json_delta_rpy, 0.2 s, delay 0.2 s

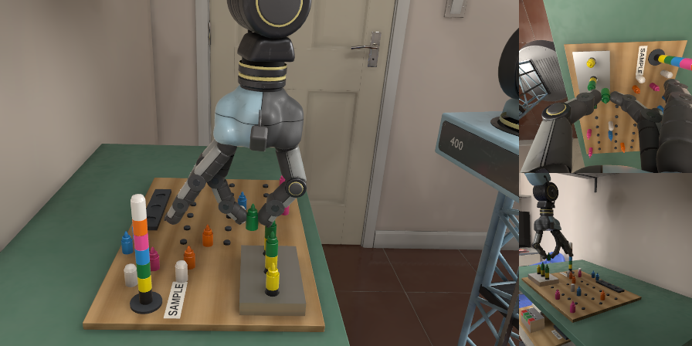R 564 56 136, 3 -2 -100, 96 -27 3, 13, tips 0 -19 175, 30 105 172, 0 17 177, -30 99 175. Camera 679 599 425, -20 -90 -39, -98 21 3

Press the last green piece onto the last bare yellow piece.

{"arm": {"position": {"x": -4.6, "y": 9.9, "z": -9.6}, "rotation": {"roll": 0.1, "pitch": -0.1, "yaw": 0.0}, "grip": 0.00, "ring": {"ring_x": 0.0, "ring_y": -1.7, "ring_z": 0.4}}}
